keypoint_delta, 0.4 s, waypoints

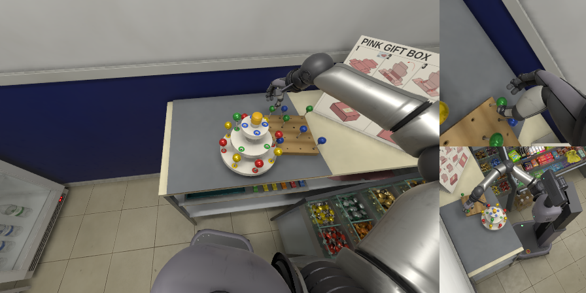R 196 385 453, 0 100 -1, -25 1 97, 34, tips 13 16 105, 20 62 105, 5 62 105, -8 33 55. Base. Head 9 56. Camera 511, 0 83 55, 100 0 0

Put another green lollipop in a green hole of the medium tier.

R510513509505500497497500504t500500500i500500500m500500500r500500500 B500500500
